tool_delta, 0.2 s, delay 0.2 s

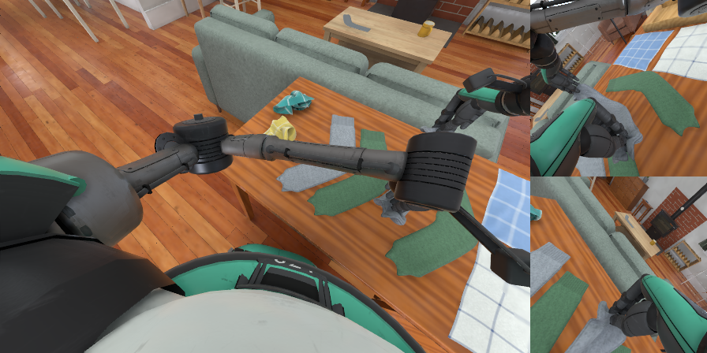R 435 351 322, 1 100 0, 27 0 96, 0, tips 14 39 125, 22 50 125, 5 50 125, -12 46 122, -28 48 109. L 263 354 115, 0 100 -1, -91 0 -41, 0, tips 14 -43 124, 21 -52 126, 2 -49 126, -12 -47 122, -28 -49 109. Base. Head 15 55. Camera 1278, -3 88 47, 100 3 0

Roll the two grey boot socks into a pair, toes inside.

R539518491500500500500t506534482i497480491m500492495r500500500l500500500 L460519490500500500500t506468483i498522490m502510495r500500500l500500500 B500500500
